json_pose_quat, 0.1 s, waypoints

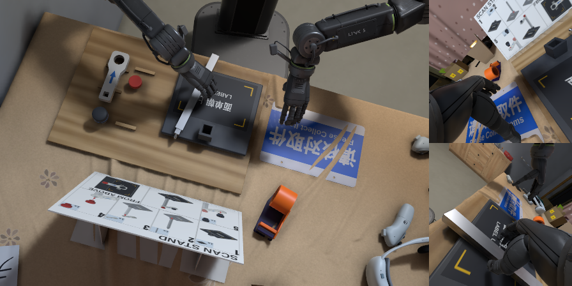R 485 -170 59, 1 0 -100, 33 95 0, 42, tips 13 12 104, 18 66 105, 3 66 105, -10 67 102, -23 69 92. L 543 62 118, 0 0 -100, -100 0 0, 81, tips 13 10 103, 18 -89 104, 3 -90 105, -11 -90 102, -24 -88 86. Base. Camera 1013 -186 1164, -31 6 -95, -8 99 9
{"right": {"position": [0.485, -0.170, 0.059], "rotation": [0.004, 0.165, 0.986, 0.002], "gripper": 0.042, "thumb": [0.013, 0.012, 0.104], "index": [0.018, 0.066, 0.105], "middle": [0.003, 0.066, 0.105], "ring": [-0.010, 0.067, 0.102], "little": [-0.023, 0.069, 0.092]}, "left": {"position": [0.543, 0.062, 0.118], "rotation": [0.000, 0.707, -0.707, -0.001], "gripper": 0.081, "thumb": [0.013, 0.010, 0.103], "index": [0.018, -0.089, 0.104], "middle": [0.003, -0.090, 0.105], "ring": [-0.011, -0.090, 0.102], "little": [-0.024, -0.088, 0.086]}, "base": [0.000, 0.000, 0.000]}

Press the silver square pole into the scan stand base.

{"right": {"position": [0.485, -0.169, 0.050], "rotation": [-0.005, 0.162, 0.987, -0.001], "thumb": [0.012, 0.012, 0.104], "ring": [-0.010, 0.066, 0.102]}}
